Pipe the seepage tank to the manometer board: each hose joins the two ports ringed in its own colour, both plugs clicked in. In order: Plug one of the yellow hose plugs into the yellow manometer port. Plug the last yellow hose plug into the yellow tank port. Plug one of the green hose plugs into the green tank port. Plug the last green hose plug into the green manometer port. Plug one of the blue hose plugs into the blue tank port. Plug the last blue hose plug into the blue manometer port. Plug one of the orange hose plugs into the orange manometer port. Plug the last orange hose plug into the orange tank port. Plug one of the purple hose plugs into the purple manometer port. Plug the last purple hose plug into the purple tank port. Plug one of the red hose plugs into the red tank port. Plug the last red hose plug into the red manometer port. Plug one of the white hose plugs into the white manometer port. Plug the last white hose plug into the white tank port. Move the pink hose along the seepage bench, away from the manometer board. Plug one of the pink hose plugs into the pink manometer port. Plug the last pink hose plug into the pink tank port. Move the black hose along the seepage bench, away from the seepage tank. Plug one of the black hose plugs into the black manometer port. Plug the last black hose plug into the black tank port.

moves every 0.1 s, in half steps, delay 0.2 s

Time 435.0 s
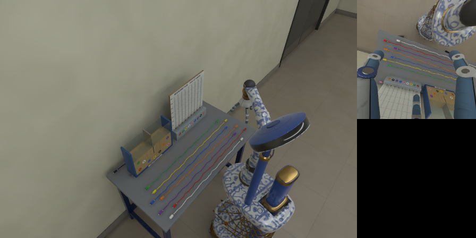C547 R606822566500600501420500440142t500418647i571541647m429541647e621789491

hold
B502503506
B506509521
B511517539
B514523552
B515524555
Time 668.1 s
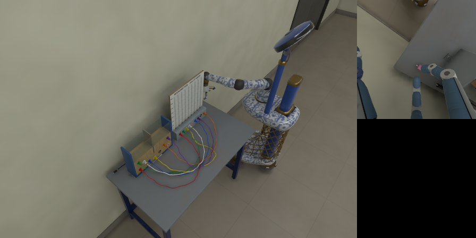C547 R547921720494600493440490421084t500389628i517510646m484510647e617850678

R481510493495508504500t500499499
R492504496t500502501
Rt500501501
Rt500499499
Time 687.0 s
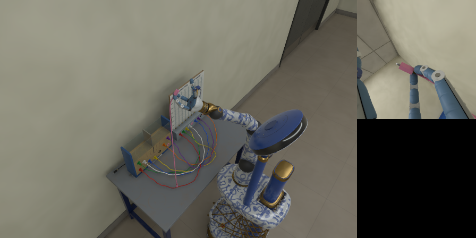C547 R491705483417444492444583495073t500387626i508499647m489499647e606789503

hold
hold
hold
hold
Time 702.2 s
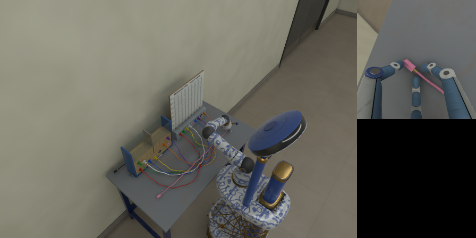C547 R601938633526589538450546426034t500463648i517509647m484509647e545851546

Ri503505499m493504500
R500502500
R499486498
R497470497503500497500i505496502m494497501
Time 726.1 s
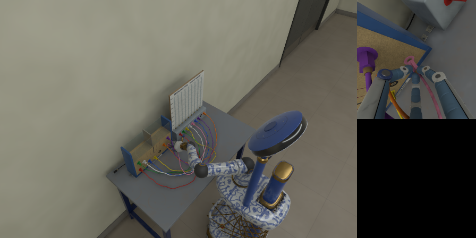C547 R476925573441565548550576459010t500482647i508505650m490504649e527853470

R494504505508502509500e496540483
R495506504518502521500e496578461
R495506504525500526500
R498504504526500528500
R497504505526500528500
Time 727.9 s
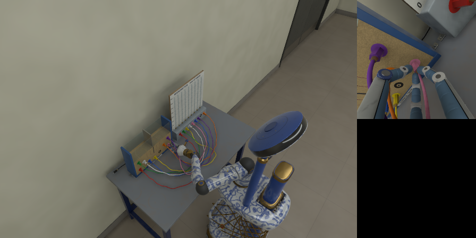C547 R475925574427530561524596482010t500481647i508505650m490505649e530886457

R479502518
hold
hold
R485504510
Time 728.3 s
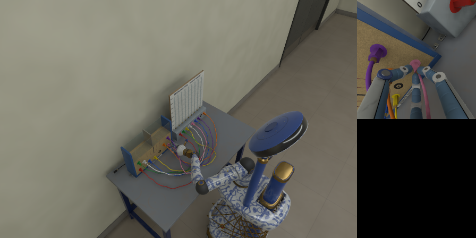C547 R475925574427530561524595482011t500481647i508506649m489505649e530886458

R491504505
R495502504
R495502504
R495502504
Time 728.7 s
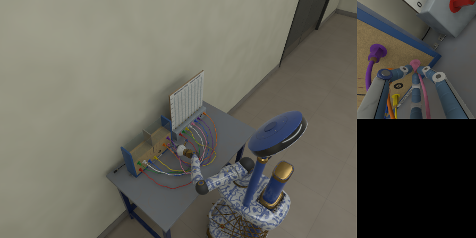C547 R475925574427530561524595482011t500481647i508505649m490505649e530886458

hold
hold
R512494493t500502500i507503497m496504497
R533486480t500497500i513507496m490508496
R556470477i514508495m489509495
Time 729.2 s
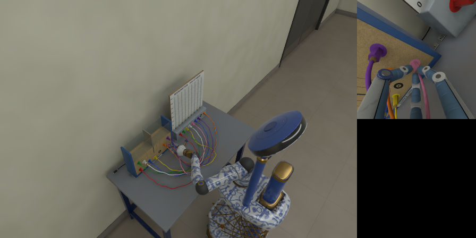C547 R475925574427529561523596482010t500481647i508505649m490504649e530886458

R570454481i508505499m492505499
R578436487492504494500i502501501m498501501
R578426487483508488500i499499502
R559436480469512482500m501499501
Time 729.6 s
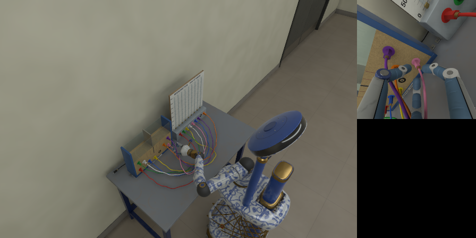C547 R485919570426529561523596482028t500479647i520511644m481512644e532883452

R538450471460514474500m501499501e536316499
R526456465456516472500
R525456464456518472500
R528456458457522473500e603318539
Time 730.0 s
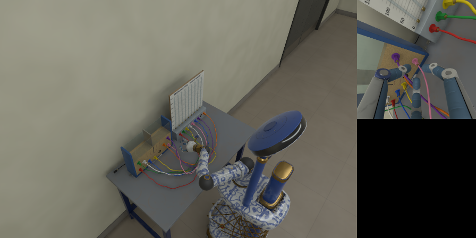C547 R498907565436550558533587462028t500479647i519511646m481511646e536853450

R532454455458526478500e595372523
R536452449462532482500e564446486
R539456444465536483500e531502459
R536464444466538479500e504530455
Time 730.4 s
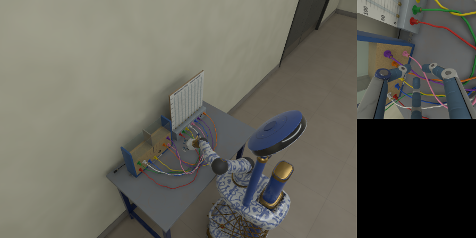C547 R505899556455576546538563432027t500479647i519511646m481511647e554818455

R530472452468536474500e481538474
R522478461470534468500
R516482469475528466500
R509488482484518477500
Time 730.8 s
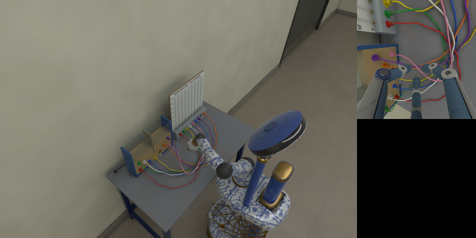C547 R513892544477591534525539411027t500479647i519511646m482511647e557821448

hold
R502498499
hold
hold
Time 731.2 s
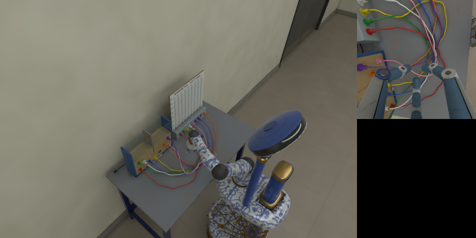C547 R515890539496597524517525405027t500479647i519511646m482511647e552825449

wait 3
B500503500
B500506500
B499509500
B499512500
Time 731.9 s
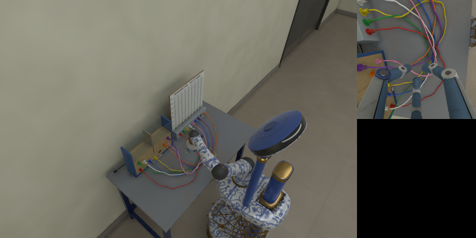C547 R515890538496597524517524404027t500479647i519511646m482511647e551825449

B499516500
B499519500
B499521500
B498524500
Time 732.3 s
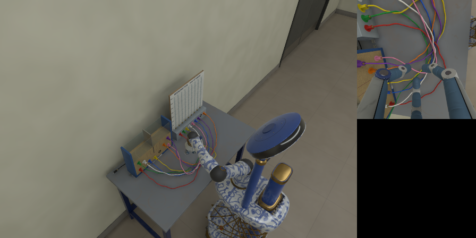C547 R512890535496597524517524405027t500479647i519511646m482511647e549825445

B498527500
B498530500
B498532500
B498534500
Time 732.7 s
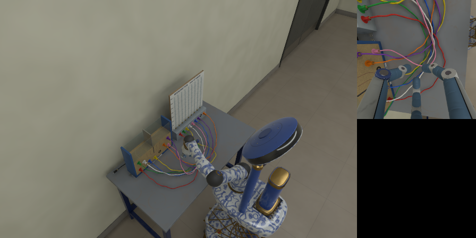C547 R505890525496597524517524405027t500479647i519511646m482511647e540825434

B498537500
B498539500
B497541500
B497543500
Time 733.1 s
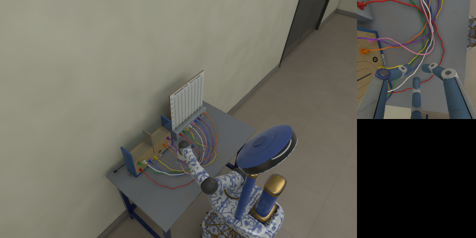C547 R497890515496597524517524405027t500479647i519511646m482511647e534825426

B497544500
B497545500
B497546500
B497548500
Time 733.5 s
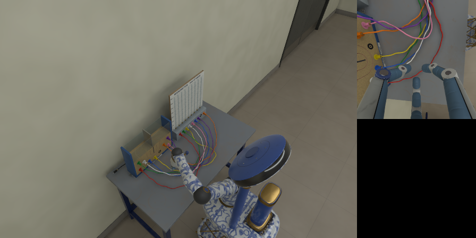C547 R486890500496597524517524405027t500479647i519511646m482511647e522825411

B497549500
B497550500
B497550500
B497550500
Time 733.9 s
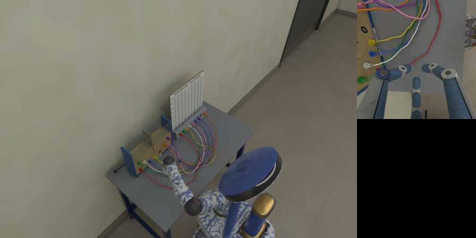C547 R473890484496597524517524405027t500479647i519511646m482511647e510825395

B497549500
B497550500
B497550500
B497550500
